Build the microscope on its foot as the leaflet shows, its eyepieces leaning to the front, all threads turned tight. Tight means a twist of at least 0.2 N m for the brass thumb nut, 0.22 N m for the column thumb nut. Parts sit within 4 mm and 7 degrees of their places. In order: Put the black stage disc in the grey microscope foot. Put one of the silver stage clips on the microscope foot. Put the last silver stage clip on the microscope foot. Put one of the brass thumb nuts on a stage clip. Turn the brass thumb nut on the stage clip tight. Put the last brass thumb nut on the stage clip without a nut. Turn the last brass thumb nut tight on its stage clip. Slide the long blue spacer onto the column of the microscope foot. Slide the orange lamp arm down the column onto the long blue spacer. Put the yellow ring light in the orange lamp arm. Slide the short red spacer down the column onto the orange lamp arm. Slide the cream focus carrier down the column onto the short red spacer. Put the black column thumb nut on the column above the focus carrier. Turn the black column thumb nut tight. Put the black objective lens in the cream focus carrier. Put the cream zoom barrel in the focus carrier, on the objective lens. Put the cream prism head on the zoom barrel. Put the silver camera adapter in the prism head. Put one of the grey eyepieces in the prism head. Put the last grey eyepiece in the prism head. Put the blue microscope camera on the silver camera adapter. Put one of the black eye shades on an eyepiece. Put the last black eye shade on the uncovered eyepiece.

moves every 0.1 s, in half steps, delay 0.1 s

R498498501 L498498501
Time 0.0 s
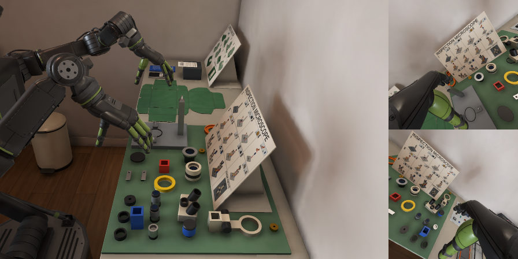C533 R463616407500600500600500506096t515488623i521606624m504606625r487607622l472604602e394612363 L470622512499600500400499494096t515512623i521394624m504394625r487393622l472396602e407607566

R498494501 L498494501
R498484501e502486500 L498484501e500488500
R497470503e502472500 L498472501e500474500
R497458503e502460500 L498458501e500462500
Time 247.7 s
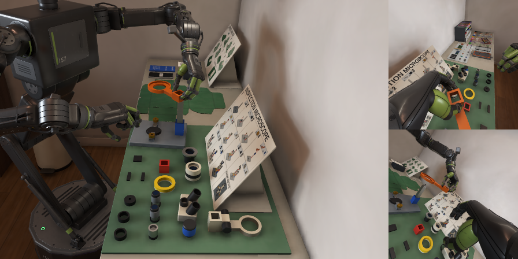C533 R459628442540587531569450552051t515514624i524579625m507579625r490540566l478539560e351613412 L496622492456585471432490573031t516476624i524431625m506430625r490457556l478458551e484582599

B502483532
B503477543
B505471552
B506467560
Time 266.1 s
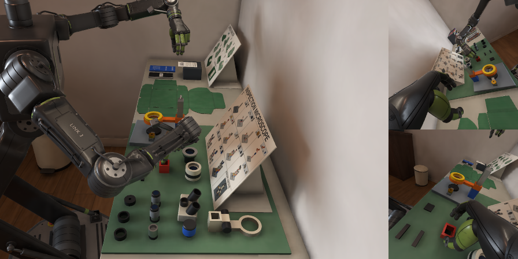C533 R484677476469595499496500600052t515514624i524580626m506580625r490540566l478539559e456631394 L488619592507598483463518591051t515486624i524420625m506420625r490459566l479461559e409589602

hold
hold
R500516502
R501536504502500499500
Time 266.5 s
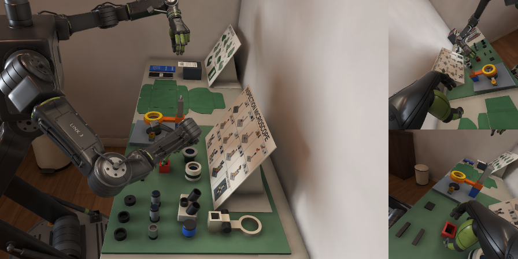C533 R484680477469595499496500600052t515513624i524580626m506580625r490540566l478539559e456631395 L488619592507598483463518591051t515486624i524420625m506420625r490459566l479461559e409589602

R501542502
R500534498
R499520498
hold
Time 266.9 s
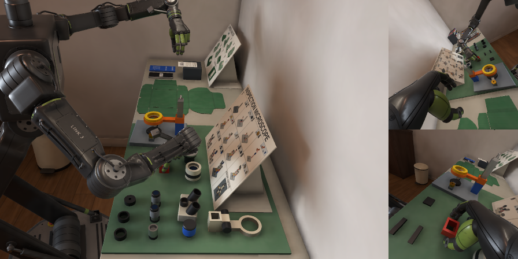C533 R484686477469595499496499600052t515513624i524580626m506580625r490540566l478539559e454634396 L488619592507598483463518591051t515486624i524420625m506420625r490459566l479461559e409589602

hold
Rt500506500i500494500m500494500
Rt500512500i500488500m500488500
Rt500512500i500488500m500488500
Rt500511500i500494500m500490500
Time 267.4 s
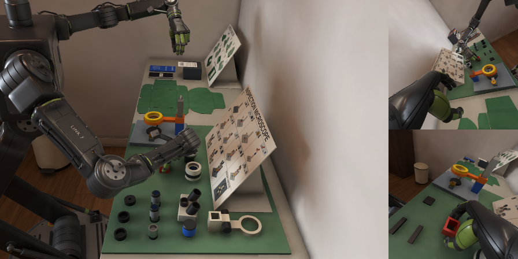C533 R485686477469595499496499600037t515521625i524572626m506572625r490540566l478539559e454634396 L488619592507598483463518591051t515486624i524420625m506420625r490459566l479461559e409589602

Rt500500499m500499500
Rt500509498i499495499m500497499r500500499l501500499
Rt501517496i499491498m500493497r500500497l501500497
Rt502522494i499489497m499491496
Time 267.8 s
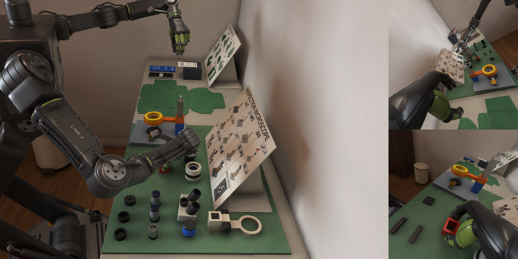C533 R485686477470595499496499600033t515522624i524570626m506570626r490540565l479539559e454634396 L488619592507598483463518591051t515486624i524420625m506420625r490459566l479461559e409589602

R498498500m499491496r500500497
Rt502523494i499487497m499489496r500500497l501501497
hold
Rr500500497
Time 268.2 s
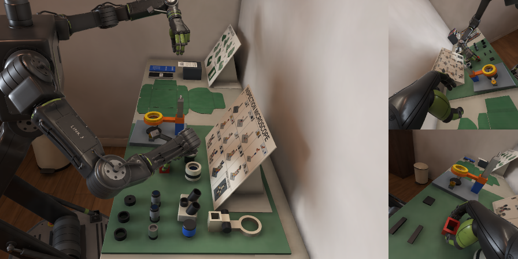C533 R485686477469595499496499600032t515523624i524569626m506570625r490540561l479539555e454634396 L488619592507598483463518591051t515486624i524420625m506420625r490459566l479461559e409589602

Rr500501497l500500498
R498494500
R498472500
R500448502r500501498l500501498
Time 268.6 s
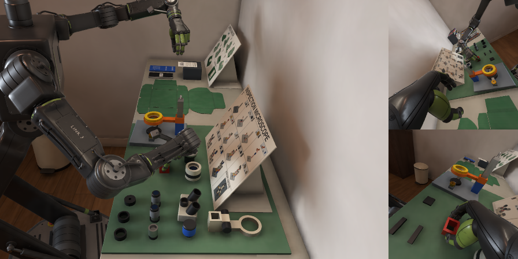C533 R484684477469595499496499600032t515523624i524569626m506569625r490541558l479540553e455633396 L488619592507598483463518591051t515486624i524420625m506420625r490459566l479461559e409589602

R503432515
R507426532
R511420558r499501499l500501499e540476542
R513414577
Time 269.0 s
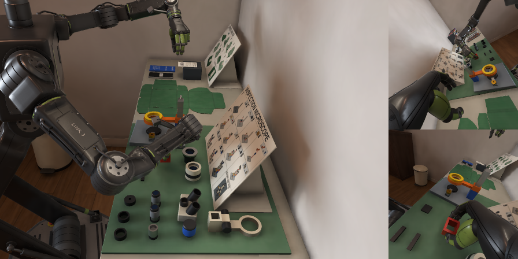C533 R486669484470595500496499600032t515523624i524569626m506569625r490542557l479541551e460629400 L488619592507598483463518591051t515486624i524420625m506420625r490459566l479461559e409589602

R515410586500502500500
R516410588
R516412590500502500500
R518416592500504502500
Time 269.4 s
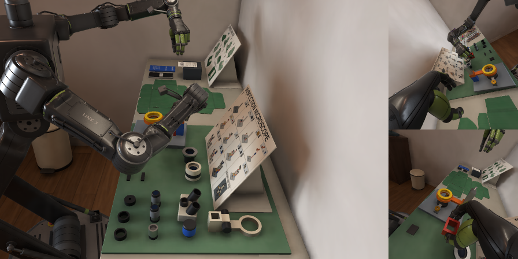C533 R490650503469595500497499600032t515523624i524569626m506569625r490542556l478542551e470622417 L488619592507598483463518591051t515486624i524420625m506420625r490459566l479461559e409589602

R517420594500506502500
R517426596500506502500
R517432594500506500500
R515444586500506500500
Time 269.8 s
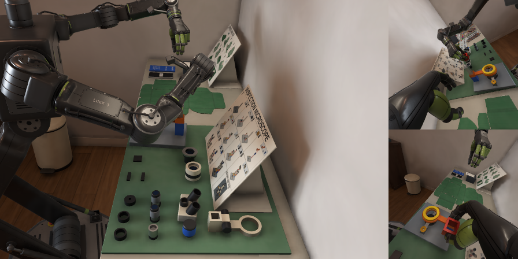C533 R494634525467595500501500600032t515523624i524569626m506569625r490542556l478542551e475611438 L488619592507598483463518591051t515486624i524420625m506420625r490459566l479461559e409589602

R511480558500506500500
R506512528
R503516507
hold
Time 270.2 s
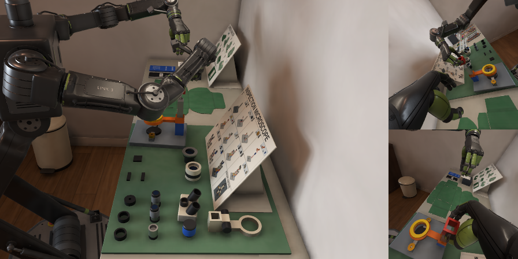C533 R496633533467594500504501600032t515523624i524569626m506569625r490542556l478542551e474608447 L488619592507598483463518591051t515486624i524420625m506420625r490459566l479461559e409589602

hold
R497498497
hold
R497502497502500500500
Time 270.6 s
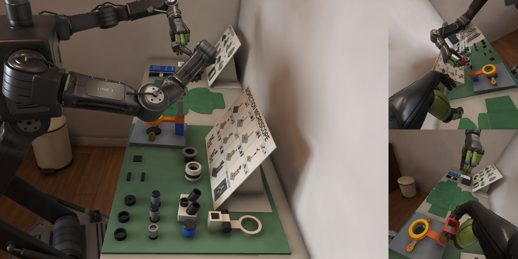C533 R496634533467594501504501600032t515523624i524569626m506569625r490542556l478542551e474608447 L488619592507598483463518591051t515486624i524420625m506420625r490459566l479461559e409589602

R497506495t503523494i498487496m500490497r500501499
R497508495502500500500
R499508498
R499508498
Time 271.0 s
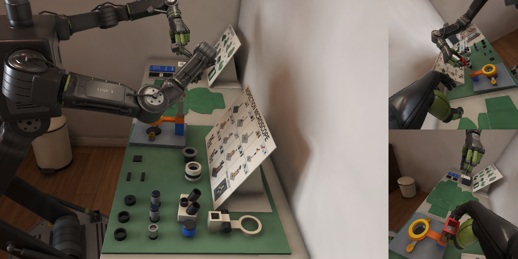C533 R496636533467594502504499600031t515523624i524569625m506569625r490543556l478542550e474610447 L488619592507598483463518591051t515486624i524420625m506420625r490459566l479461559e409589602

R499508498
R499508498
R499508498
R497508497
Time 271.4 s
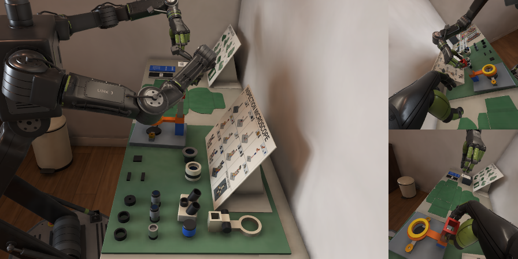C533 R496638533467594502504499600031t515523624i524569625m506569625r490543556l478542550e474611447 L488619592507598483463518591051t515486624i524420625m506420625r490459566l479461559e409589602

R497508497
R499508496e500498500
R499508496
R499508496
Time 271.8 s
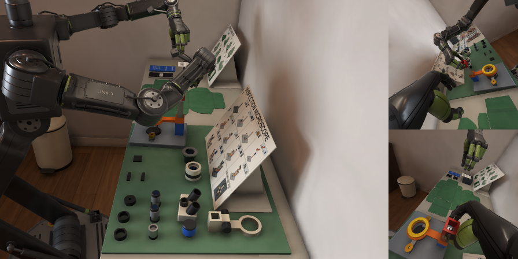C533 R496640533467594502504500600031t515523624i524569625m506569625r490543556l478542550e474611446 L488619592507598483463518591051t515486624i524420625m506420625r490459566l479461559e409589602

R497508497
R499508498
R499508498
hold
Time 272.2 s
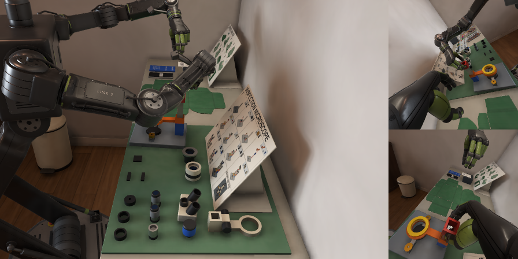C533 R496642533467594502504500600031t515523624i524569625m506569625r490543556l478542550e473612446 L488619592507598483463518591051t515486624i524420625m506420625r490459566l479461559e409589602

hold
hold
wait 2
R497496495
hold
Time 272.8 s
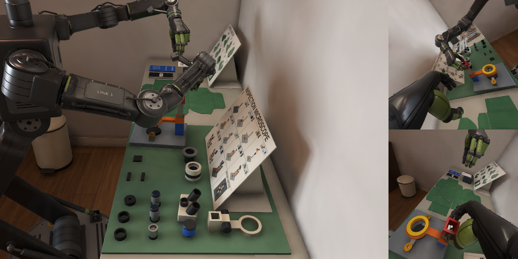C533 R496643533467594502504499600031t515523624i524569625m506569625r490543556l478542550e473613446 L488619592507598483463518591051t515486624i524420625m506420625r490459566l479461559e409589602

hold
hold
R499506498
R499522498
R497536497
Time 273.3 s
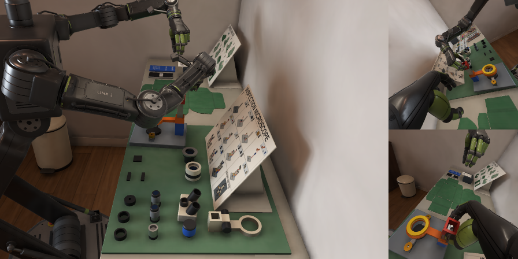C533 R496645533467594502504499600031t515523624i524569625m506569625r490543556l478542550e473614446 L488619592507598483463518591051t515486624i524420625m506420625r490459566l479461559e409589603

R497542497
R499542498
R499538498
R497532497
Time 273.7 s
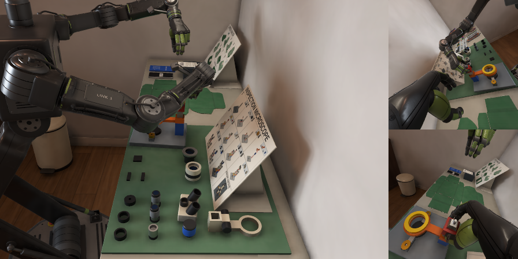C533 R496654533467594502504499600031t515523624i524569625m506569625r490543556l478542550e471618446 L488619592507598483463518591051t515486624i524420625m506420625r490459566l479461559e409589602

R497524497
R499518498
R499514498
R499510498
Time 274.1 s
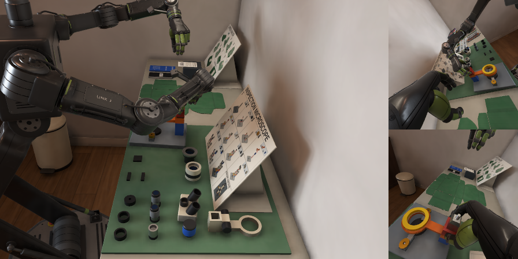C533 R496659533467594502504499600031t515523624i524569625m506569625r490543556l478542550e470620447 L488619592507598483463518591051t515486624i524420625m506420625r490459566l479461559e409589602

hold
R497498497
hold
hold
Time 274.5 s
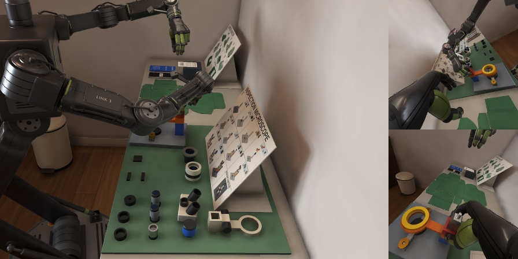C533 R496660533467594502504500600031t515523624i524569625m506569625r490543556l478542550e470620447 L488619592507598483463518591051t515486624i524420625m506420625r490459566l479461559e409589602

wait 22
Rt501514497i499493498m500493498
Rt500502500i500499500m500499500
Rt500498500i500502500m500502500
R499498498t500496500i500504500m500504500
Rt500493500i500508500m500508500r500499501l500499501
Rt500492500i500509500m500509500r500499502l501497503
Rt500495500m500506500r500500505l500499504
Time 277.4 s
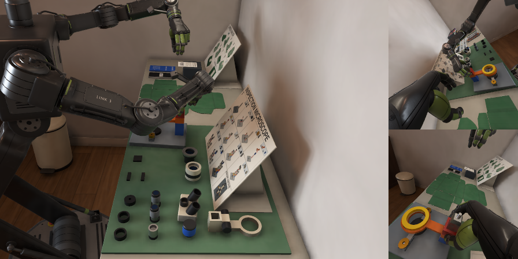C533 R496660533467594502504500600044t515517625i524575626m507575625r490542556l478541551e470620447 L488619592507598483463518591051t515486624i524420625m506420625r490459566l479461559e409589602

Ri500503500r500499504l500499503
Rr500499507l500500506
hold
R501488496r500499505
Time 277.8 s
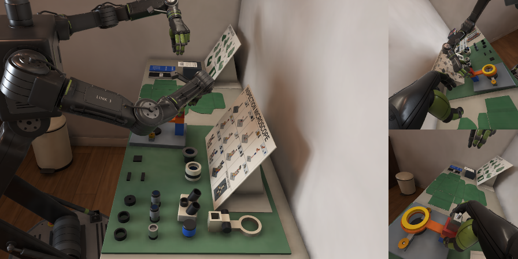C533 R496660533467594502504499600052t515513625i524580626m507580625r490541564l478539558e470620447 L488619592507598483463518591051t515486624i524420625m506420625r490459566l479461559e409589602

R509466496t500501500r500500502
R517446496l501500501
R519434498
R516428491500502498500t500491500i500509500m500510500
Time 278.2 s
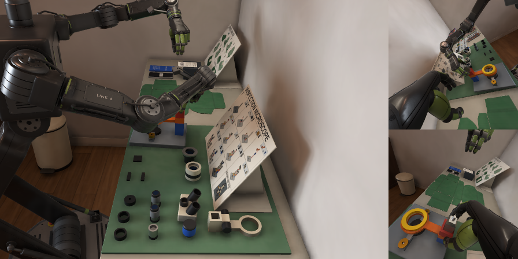C533 R499652533467594502504500600051t515514625i524580626m507580625r490541566l479539559e472615448 L488619592507598483463518591051t515486624i524420625m506420625r490459566l479461559e409589602

R513422478499506498500t500486500i500514500m500514500
R515428454497514493500
R519452416497528487500
R523478384494540482500e508508370
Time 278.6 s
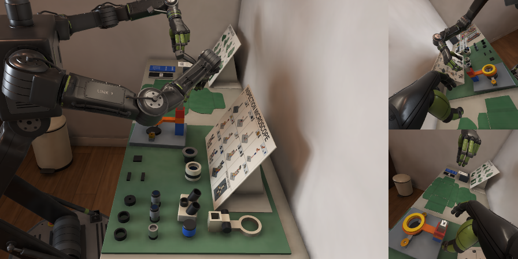C533 R503637524473596504516501599078t515501625i524593626m507593625r490541566l479539559e475611437 L488619592507598483463518591051t515486624i524420625m506420625r490459566l479461559e409589603

R524492372494544482500e496506366
R525496374494544482500e485502378
R524498378492542482500e477498388
R524498380490542483500
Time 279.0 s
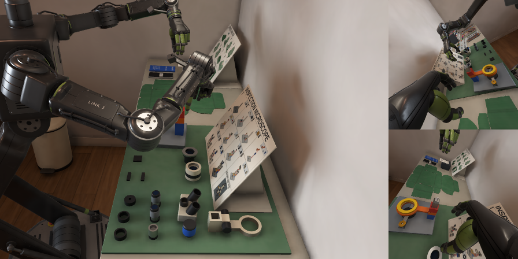C533 R509636500486599506543501590079t515500625i524594626m507593625r490541566l479539559e472612408 L488619592507598483463518591051t515486624i524420625m506420625r490459566l479461559e409589602

R524500378489542485500
R526498379487542485500
R526498379485542486500
R526498379485544486500
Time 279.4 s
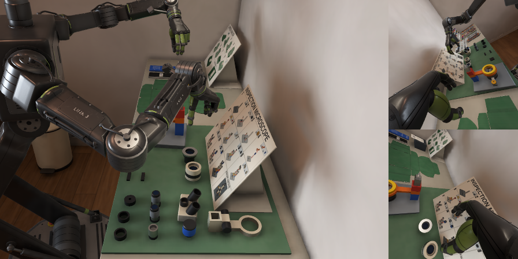C533 R516636470500600498572501569079t515500625i524594626m507593625r490541566l479539559e464609390 L488619592507598483463518591051t515486624i524420625m506420625r490459566l479461559e409589602

R526500379482544488500
R528504381482542490500
R527516385482542490500
R525536391484540490500
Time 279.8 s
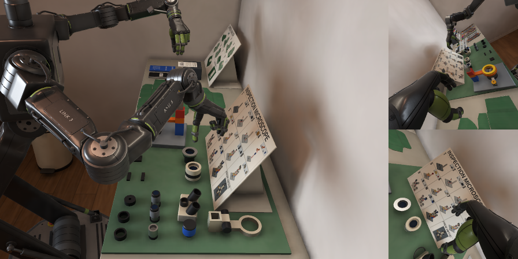C533 R522638444506599485591501542079t515500625i524594626m507593625r490541566l479539559e456606378 L488619592507598483463518591051t515486624i524420625m506420625r490459566l479461559e409589602

R524556399483536492500e472500471
R522574406485534494500e478506480
R519588418486530497500e484516490
R517594428486526497500e490524500
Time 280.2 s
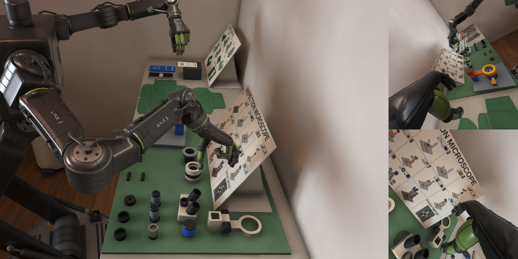C533 R526651425505597475598500520079t515500625i524594626m507593625r490541566l479539559e451608373 L488619592507598483463518591051t515486624i524420625m506420625r490459566l479461559e410589602

R514592438488522497500e495526505
R511584451490518498500
R505564470494512499500
R501540488
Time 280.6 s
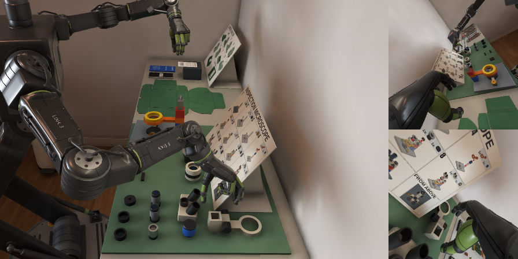C533 R529671412501594466600501504079t515500625i524594626m507593625r490541566l479539560e450613374 L488619591507598483463518591051t515486624i524420625m506420625r490459566l479461559e410589602

R499518496
hold
hold
hold
hold
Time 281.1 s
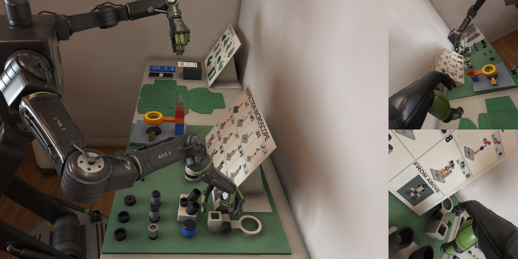C533 R530674412501594466600500503079t515500625i524594626m507593625r490541566l479539560e449614374 L488619592507598483463518591051t515486624i524420625m506420625r490459566l479461559e410589602

R498498501
R500498502
hold
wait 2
R500514502500500498500
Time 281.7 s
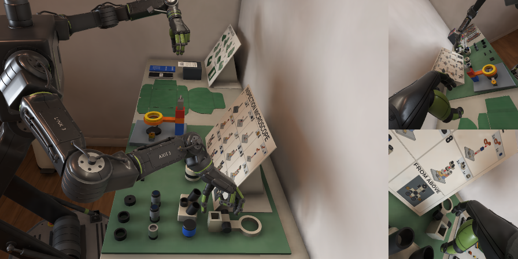C533 R530674412501594466600500503079t515500625i524594626m507593625r490541566l479539560e450614375 L488619592507598483463518591051t515486624i524420625m506420625r490459566l479461559e410589602

R501530504
R501536504499500498500
R501534502
R498530500
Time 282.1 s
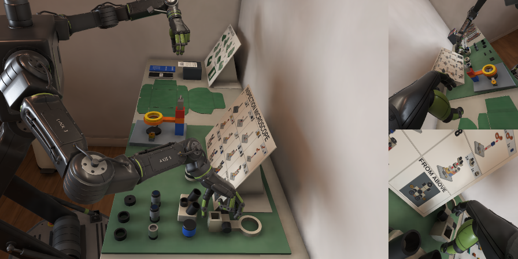C533 R531682413502594466600499503079t515500625i524594626m507593625r490541566l479539560e450618377 L488619592507598483463518591051t515486624i524420625m506420625r490459566l479461559e410589602

R498524500
R498512500
hold
R498498500
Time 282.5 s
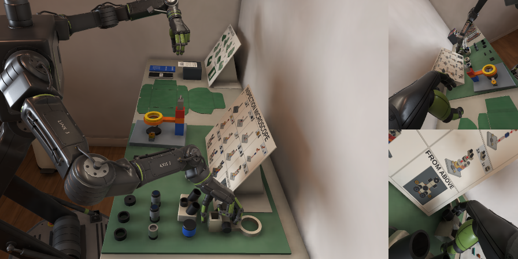C533 R531685413502594466600499504079t515500625i524594626m507593625r490541566l479539560e450619378 L488619592507598483463518591051t515486624i524420625m506420625r490459566l479461559e410589602

Rt500505500i500495500m500494500
Rt500511500i500489500m500488500
Rt500511500i500489500m500488500
Rt500510500i500490500m500495500
Rt500498500i500496500
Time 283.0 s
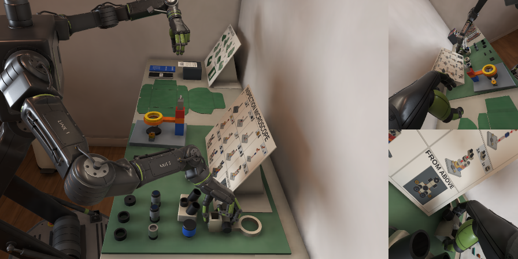C533 R531685413502594466600499503061t515507625i524582626m507583625r490541566l479539560e450619378 L488619592507598483463518591051t515486624i524420625m506420625r490459566l479461559e410589602

Rt500505500m500496500
Rt501520498i499491499m499489498r500500498l500500498
Rt503535494i498485498m499483496r500500497
Rt503538492i498483497m499482495l501500497
Rt503539491i499480497m500480495r500500497
Rr500500497l501501498
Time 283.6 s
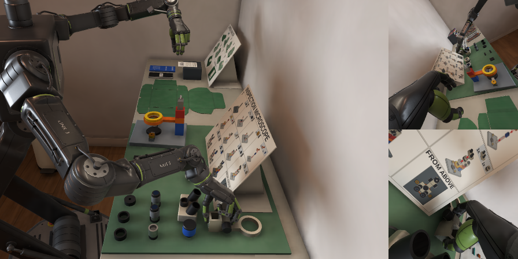C533 R531685413502594466600499504056t515510625i523581625m506582625r490540563l479539557e450619378 L488619592507598483463518591051t515486624i524420625m506420625r490459566l479461559e410589602

Rl500500498
Rt502537491i498481497r500500497l500500498
R498492500t502531494i498484498m499483496l500500498
R498472500t502527495i498486498m499485497r500501497l500501498
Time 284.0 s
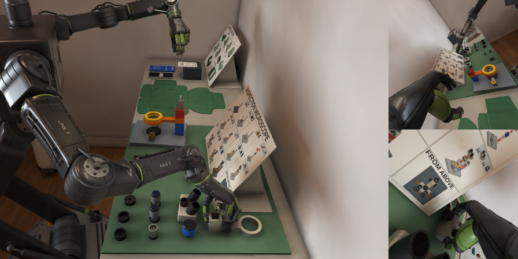C533 R531685413502594466600499503056t515510625i524581625m507582625r490540560l479540554e450619377 L488619592507598483463518591051t515486624i524420625m506420625r490459566l479461559e410589602

R498446500t501524496i499487498m499487497r500501497l500501498
R490426500t501522497i499489499l500501498
R479414501m499488498r500501498
R465400500l500501499
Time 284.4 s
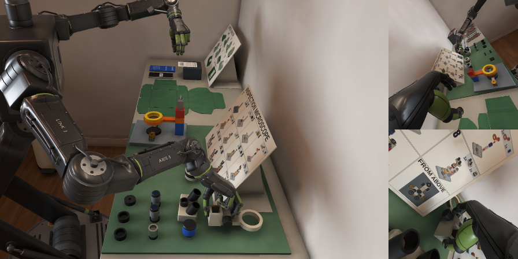C533 R529672413502594466600499504057t515510624i524581625m507582625r490541557l478541552e449614374 L488619591507598483463518591051t515486624i524420625m506420625r490459566l479461559e409589602

R455388498t501526496i499487498m499486497r499501499e485448468
R449384496t502530495i499485498m500484496r499501499
R449382500500498500500t502533494i499484498m500483496
R450382511500492500500
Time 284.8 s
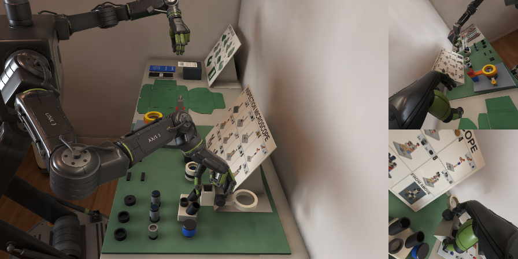C533 R518648412503594466600499504057t515510624i524581625m507581626r490542556l478542551e444603367 L488619591507598483463518591051t515486624i524420625m506420625r490459566l479461559e409589602

R453382524500482500500t502532494r500501500
R462394549500464502500t502531494
R473410572500448502500i498485498m499484496
R486428587500438500500t502530495
